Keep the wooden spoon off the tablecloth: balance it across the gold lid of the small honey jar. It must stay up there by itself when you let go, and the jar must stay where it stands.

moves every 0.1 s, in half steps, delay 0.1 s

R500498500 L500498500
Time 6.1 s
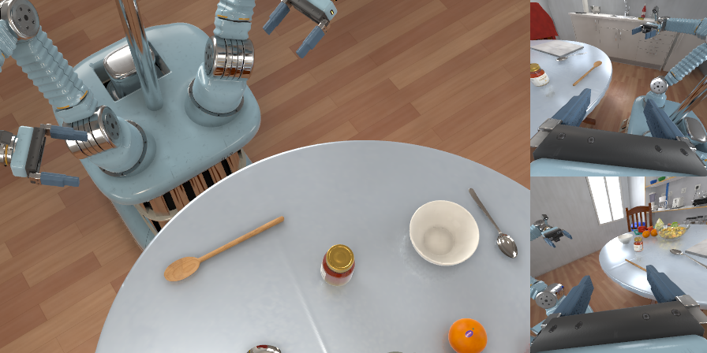C565 R402834416598518495495499400094e353827498 L504835488437536432430511571094e488839582

L495500485502500498500
L489502461505502495500
L481508429508504491500
L476512406510506490500
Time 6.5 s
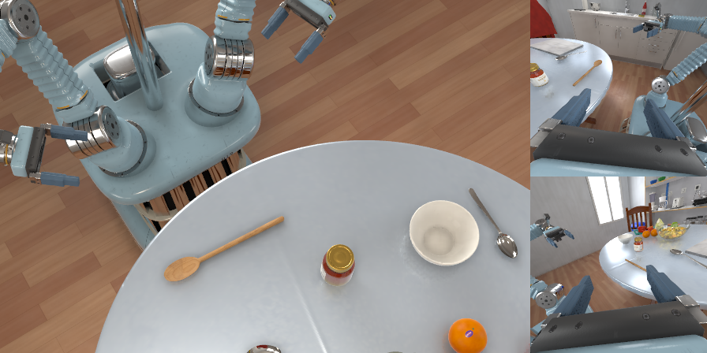C565 R402833416598518495495499400094e353827498 L503835484437539433431511572094e488838580

L471514390513508488500
L470514386513508488460
L470518384513506488460
L472520386513504488460
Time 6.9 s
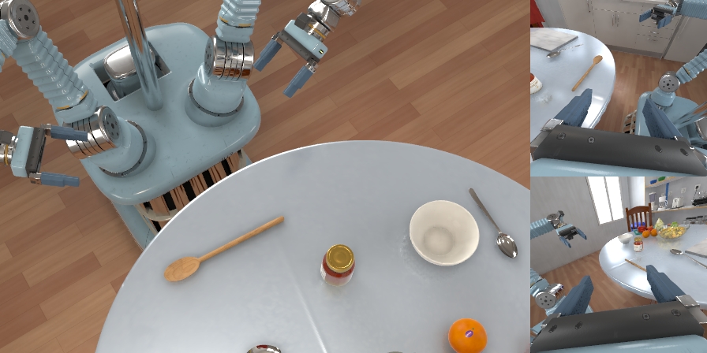C565 R402834416598518495495499400094e353827498 L497839462437549440436510576083e493829566

L471522388513506488468
L470522386513506488500
L470526386513506488500
L471528388513506488500
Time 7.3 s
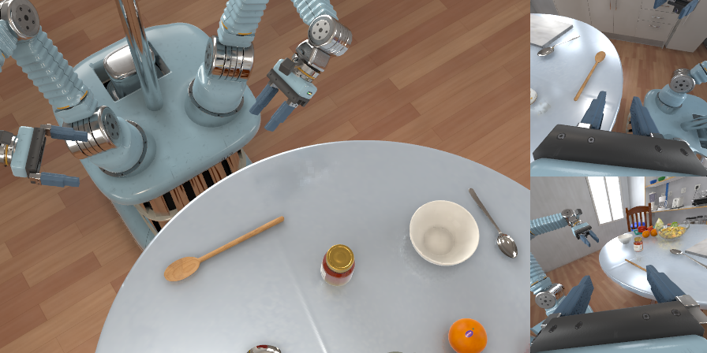C565 R402834416598518495495499400094e353827498 L492844440439559448440508580044e497822546

L471534388511506488500
L473536391511506488500
L474540393513506488500
L474546397513506488500
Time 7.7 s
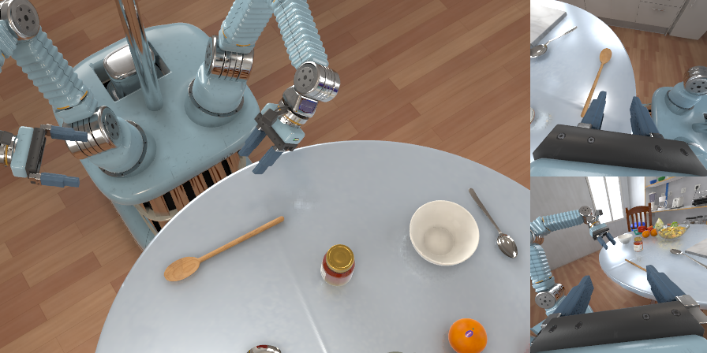C565 R402834415598518495495499400094e353827498 L487850421441568455444506583044e498820523

L474554397513506488500
L476560404513506486500
L480562415513506486500
L483558431511506488500e479530410
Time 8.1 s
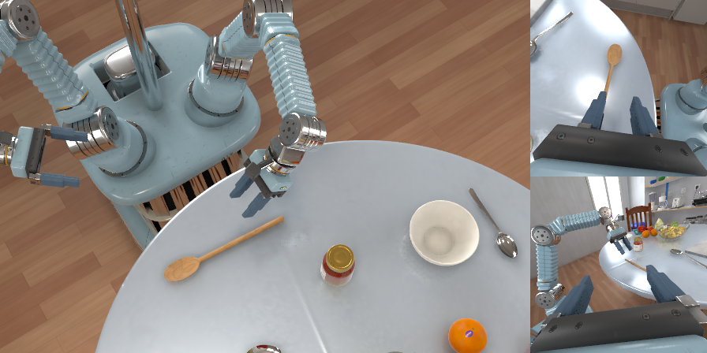C565 R402834415598518495495499400094e353827498 L481862399446577467450502586044e496823499

L489546453508504491500e482524435
L493534472505502495500e488516459
L497520485
hold
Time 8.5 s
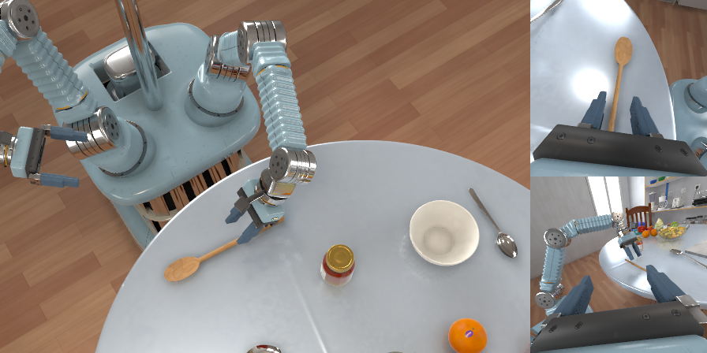C565 R402834415598518495495499400094e353827498 L479871390449582473452500588044e493828485

hold
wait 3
L501494504
hold
hold
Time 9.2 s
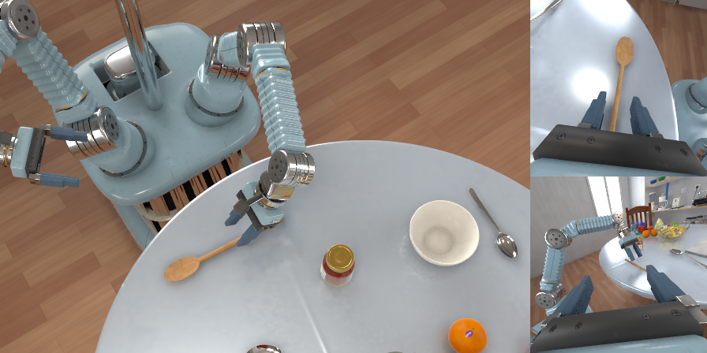C565 R402834415598518495495499400094e353827498 L479872389449582472452500588044e493828484

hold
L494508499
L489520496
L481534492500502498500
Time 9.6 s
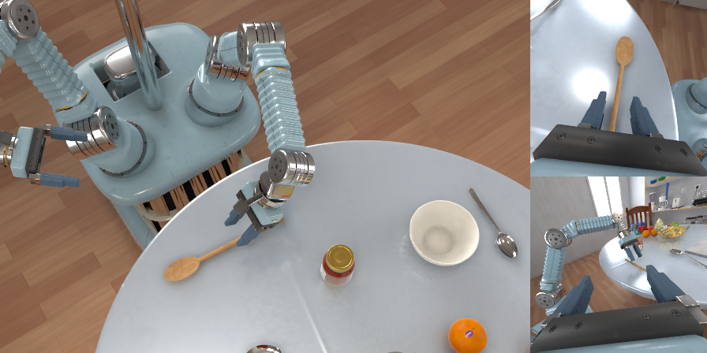C565 R402834415598518495495499400094e353827498 L478873389449582472452500588044e493828484

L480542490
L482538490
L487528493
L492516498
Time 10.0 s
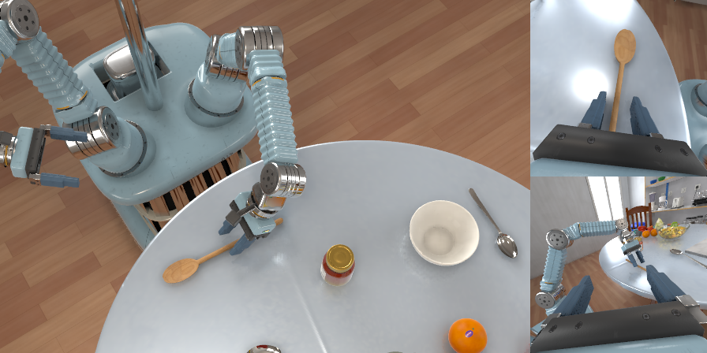C565 R402834415598518495495499400094e353827498 L474881387450582473453500588044e492829482

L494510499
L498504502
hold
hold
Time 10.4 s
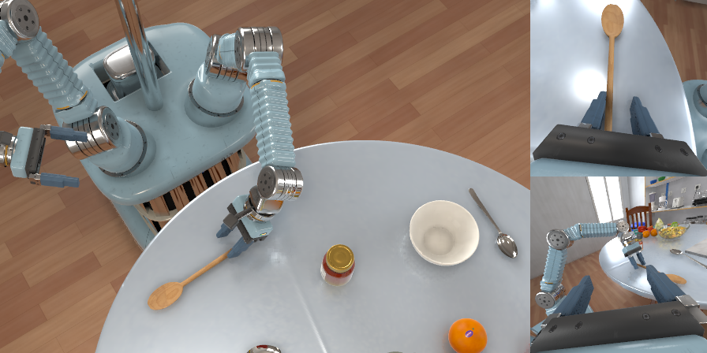C565 R402834415598518495495499400094e353827498 L473883386450582473453500588044e491829482

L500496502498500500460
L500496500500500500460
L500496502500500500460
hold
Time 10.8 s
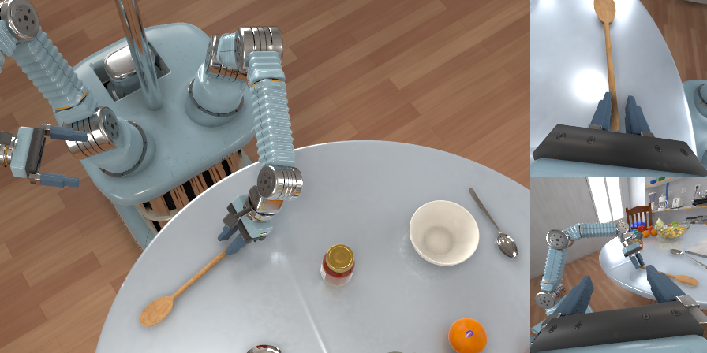C565 R402834415598518495495499400094e353827498 L473883386450582473453500588020e491829482

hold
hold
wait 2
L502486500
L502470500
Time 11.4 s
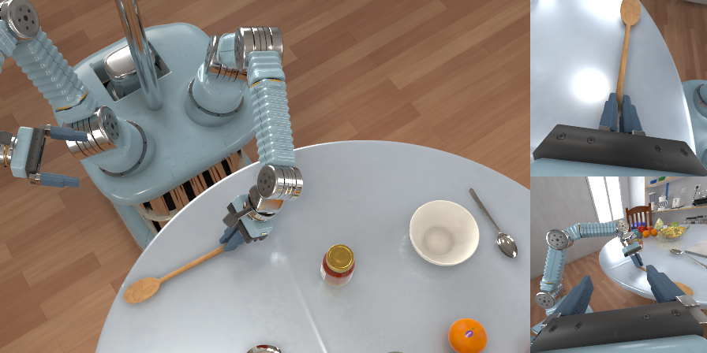C565 R402834415598518495495499400094e353827498 L473883387450582473453500588011e491829482

L504448503500498500500
L509432506498494500500
L519418508498488500500
L525412509500484502500
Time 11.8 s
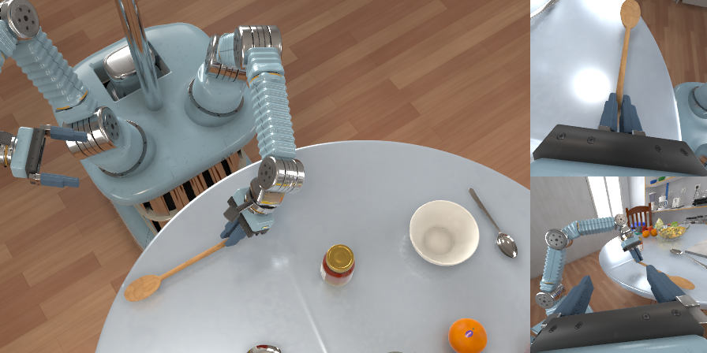C565 R402834415598518495495499400094e353827498 L475873387451582471450501587011e491829482

L527424507500482502500
L527446507500484502500
L517472505500490500500
L507488504
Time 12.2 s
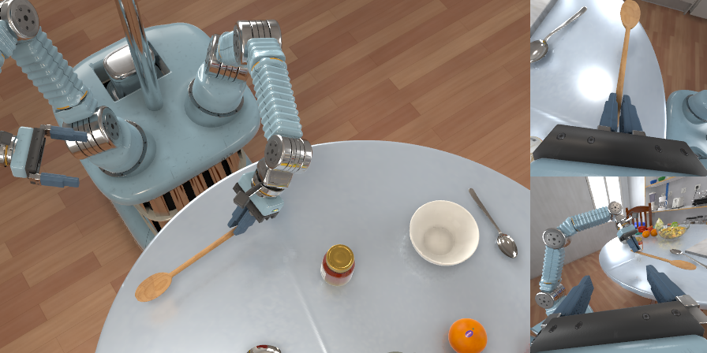C565 R402834415598518495495499400094e353827498 L480860388454582466441500581011e491828485

hold
L500496502
hold
L507488504500496502500
L521472508500488502500
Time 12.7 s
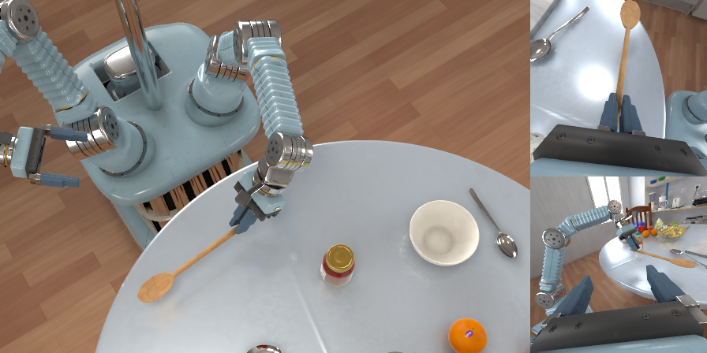C565 R402834415598518495495499400094e353827498 L480860388455582466440500580011e491827485

L538458514498476500500
L554452517498468500500
L566456519500462500500
L574464519500460500500
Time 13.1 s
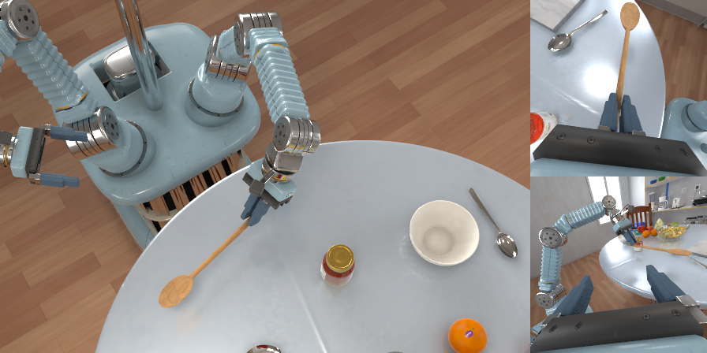C565 R402834415598518495495499400094e353827498 L488852390461582458427500569011e491826488

L573472521500460500500
L577480523500460500500
L583486525500460500500
L587492525500460500500
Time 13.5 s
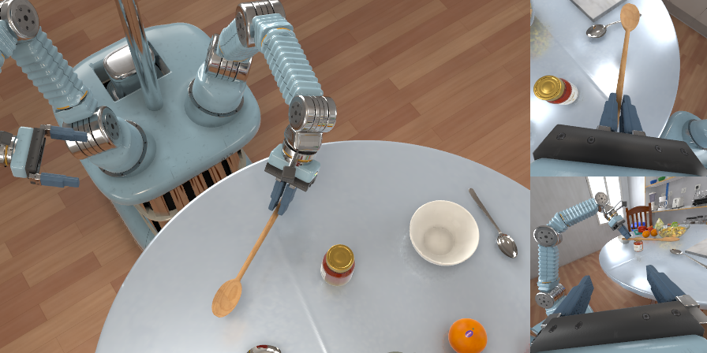C565 R402834415598518495495499400094e353827498 L503848394474582450411500546011e493823494

L593498527500460500500
L598506530500460500500
L598510532500462500500
L586512529500470500500
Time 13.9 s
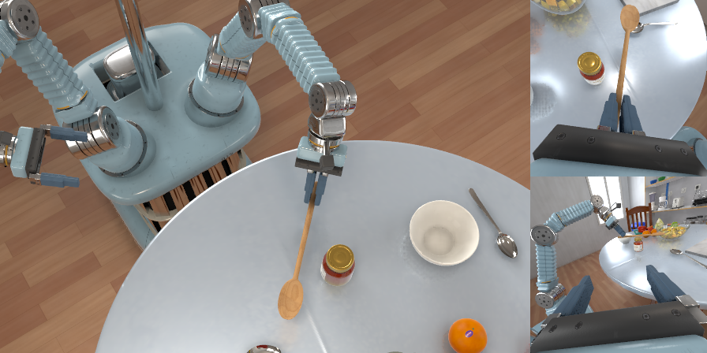C565 R402834415598518495495499400094e353827498 L522848399488582445402499520011e495822500

L567510523500478500500
L548508516500486498500
L527504509500492498500
L511500504
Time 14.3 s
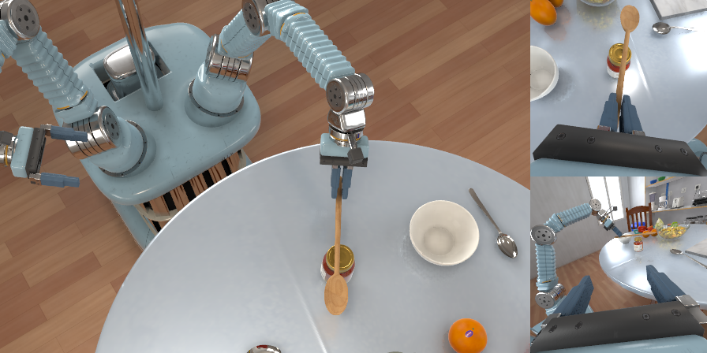C565 R402834415598518495495499400094e353827498 L534851402496583444400499507011e497822502

hold
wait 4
L498498502
hold
hold
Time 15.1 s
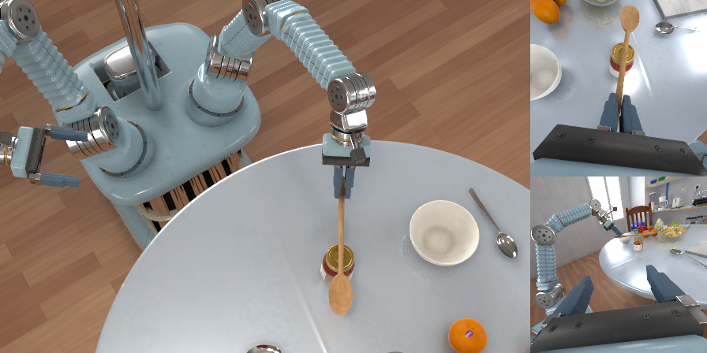C565 R402834415598518495495499400094e353827498 L535851403497583444400500505011e497822502

hold
L500504500496500501500
L500512500494498501500
L500516500490498500500
L500516500490498500500
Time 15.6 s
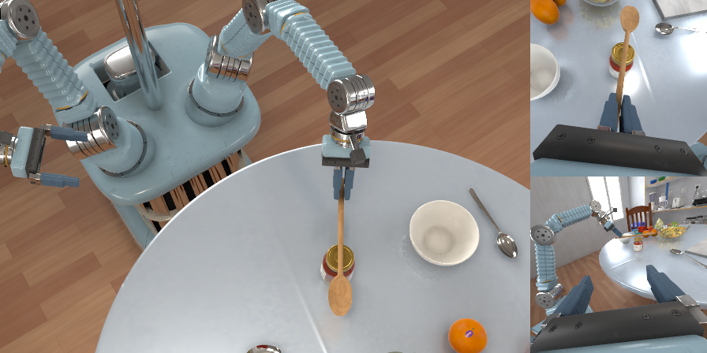C565 R402834415598518495495499400094e353827498 L535853402497582442400499505011e497822504

L500516502492500500500
L500514502
L500508502
L500504502
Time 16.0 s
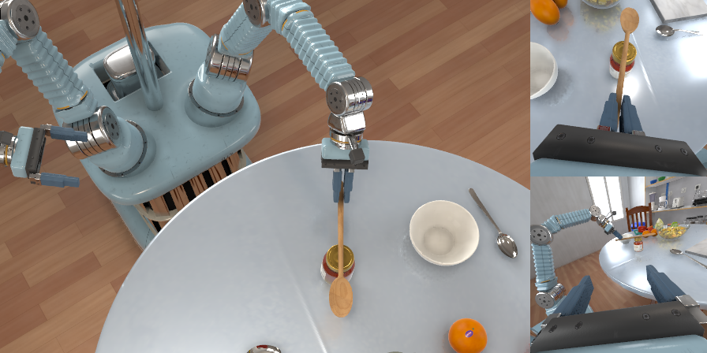C565 R402834415598518495495499400094e353827498 L535857402497579438400500504011e498821507

L500502502
hold
hold
hold
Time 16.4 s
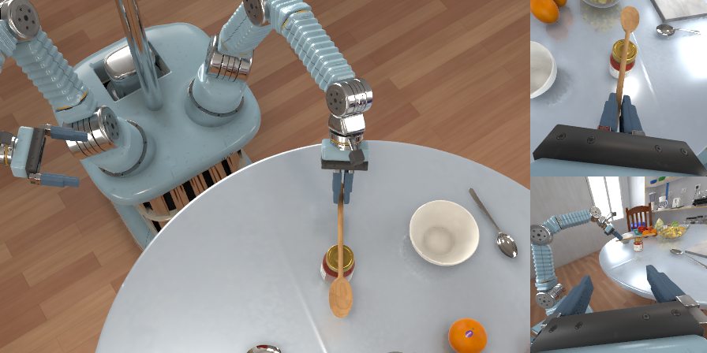C565 R402834415598518495495499400094e353827498 L535858402497578438400500505011e498821508

L500496502500500500513
hold
hold
hold
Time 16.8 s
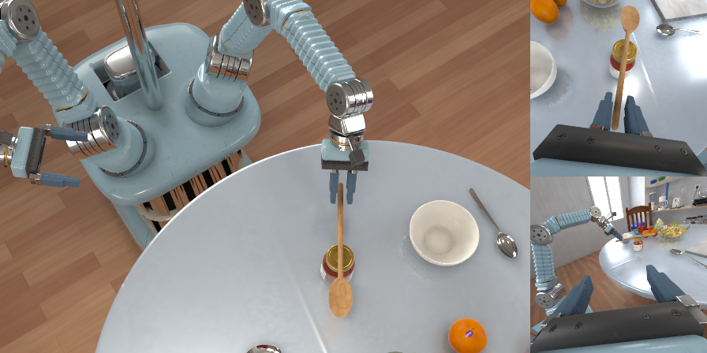C565 R402834415598518495495499400094e353827498 L535858402497578438400499505024e498821508

L499496504500500500526
L498490508
L499480514500500500540
L501464527500500500540
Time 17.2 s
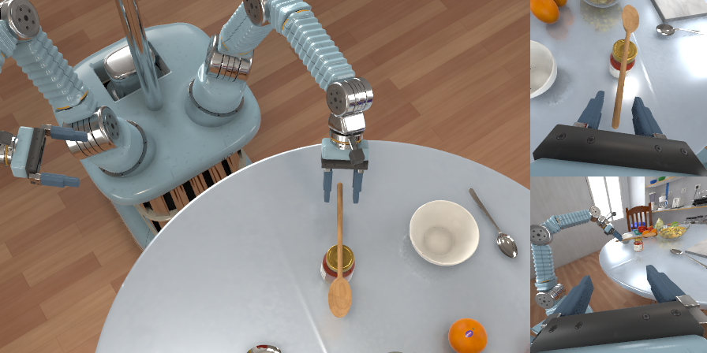C565 R402834415598518495495499400094e353827498 L535857403497579438400499505057e498821508

L502452541500500500530
L502442560
L502438574
L504436584
